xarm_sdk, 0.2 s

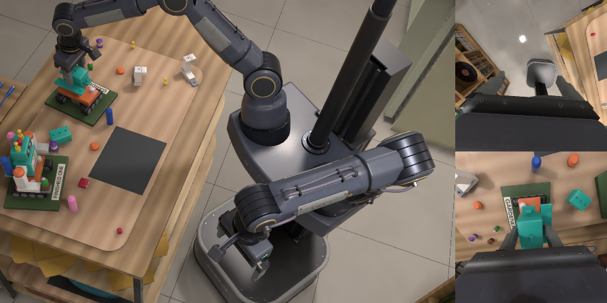R 461 -580 995, 0 -1 -100, 88 47 0, 54. L 475 198 1190, 0 0 -100, 0 -100 0, 110. Base. Camera 860 433 2237, -42 -36 -83, -79 60 13
right.set_servo_cartesian([460.8, -579.9, 995.1, -180.0, 0.4, 117.8])
right.set_gripper_position(421)
left.set_servo_cartesian([474.7, 198.1, 1190.3, -179.9, 0.1, 0.0])
left.set_gripper_position(850)
base.move(0.0, 0.0, 0.0)

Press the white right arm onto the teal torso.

right.set_servo_cartesian([459.9, -579.8, 1003.9, -179.9, 0.4, 117.7])
left.set_servo_cartesian([474.6, 198.1, 1190.2, -180.0, 0.1, 0.0])
